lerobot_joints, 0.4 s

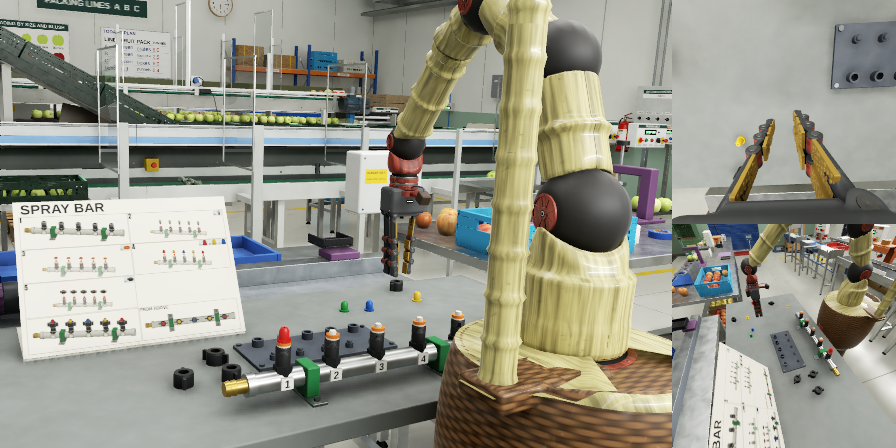R joints 12 22 30 82 0 46 -12, 631 -128 971, -1 0 -100, 1 100 0, 30. Torso joints 265. Base. Camera -601 763 1337, 85 -50 -18, -50 -87 4
{"j1.pos": 12.3, "j2.pos": 21.7, "j3.pos": 30.4, "j4.pos": 82.0, "j5.pos": 0.3, "j6.pos": 46.1, "j7.pos": -12.1, "grip.pos": 23, "t1.pos": 265.4, "forward.pos": 0.0, "left.pos": 0.0, "turn_left.pos": 0.0}

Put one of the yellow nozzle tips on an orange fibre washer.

{"j1.pos": 17.9, "j2.pos": 33.5, "j3.pos": 26.2, "j4.pos": 69.4, "j5.pos": -0.2, "j6.pos": 50.5, "j7.pos": -17.4, "grip.pos": 23, "t1.pos": 265.3, "forward.pos": 0.2, "left.pos": 0.0, "turn_left.pos": 0.0}
